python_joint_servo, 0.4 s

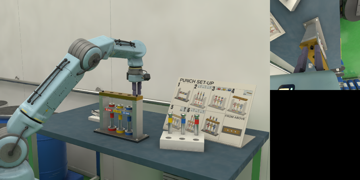R joints 28 39 36 64 -53 101 -109, 641 -105 231, 0 0 -100, -99 14 0, 19. Torso joints 376. Base. Camera -463 -901 497, 80 58 -18, 59 -81 0
arm.servo_j([0.496, 0.676, 0.629, 1.121, -0.921, 1.755, -1.902])
arm.gripper.move(0.019)
torso.move(0.376)
base.move(0.000, 0.000, 0.000)

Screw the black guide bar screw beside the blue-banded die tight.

arm.servo_j([0.491, 0.687, 0.627, 1.114, -0.923, 1.750, -1.899])
arm.gripper.move(0.000)
